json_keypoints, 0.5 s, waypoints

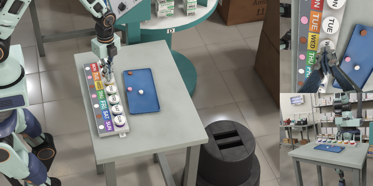R 414 44 72, -1 -1 -100, 91 41 -1, 0. Camera 226 -1313 1329, 16 69 -71, 97 -24 -1
{"arm": {"points": [414.7, 44.8, 191.8, 404.6, 39.5, 71.9, 422.8, 47.7, 71.7]}}

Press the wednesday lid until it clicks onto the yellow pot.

{"arm": {"points": [414.6, 50.6, 183.8, 403.9, 45.9, 64.0, 422.2, 54.1, 63.7]}}
